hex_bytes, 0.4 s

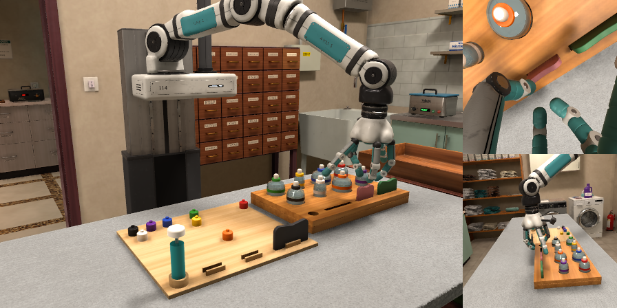R 345 274 924, -2 100 4, 54 4 -84, 26, tips 0 -22 146, 112 -36 129, 12 17 146, -12 16 146, -113 -37 129. Base. Camera 382, 0 23 97, 100 1 0

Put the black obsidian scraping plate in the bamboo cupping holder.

32689B7F17DE7F3800D52800800800800800800800800800800800800800800800800800800
